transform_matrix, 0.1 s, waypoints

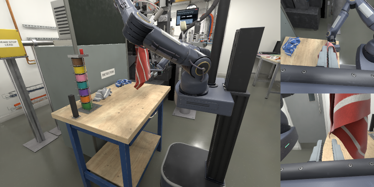R 383 -43 996, -14 99 -4, 99 14 -1, 21. L 451 47 1328, 0 -82 -57, -100 0 0, 2. Base. Camera 20 907 1247, 42 -83 -37, -90 -44 -3
right matrix: 0.007 0.990 -0.138 0.383 0.036 0.138 0.990 -0.043 0.999 -0.012 -0.035 0.996; gripper: 0.021
left matrix: 0.001 -1.000 0.003 0.451 -0.571 -0.004 -0.821 0.047 0.821 -0.001 -0.571 1.328; gripper: 0.002
base: 0.000 0.000 0.000

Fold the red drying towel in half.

right matrix: 0.011 0.992 -0.123 0.383 0.037 0.122 0.992 -0.035 0.999 -0.016 -0.035 0.995
left matrix: 0.001 -1.000 0.004 0.451 -0.571 -0.004 -0.821 0.047 0.821 -0.001 -0.571 1.328; gripper: 0.000
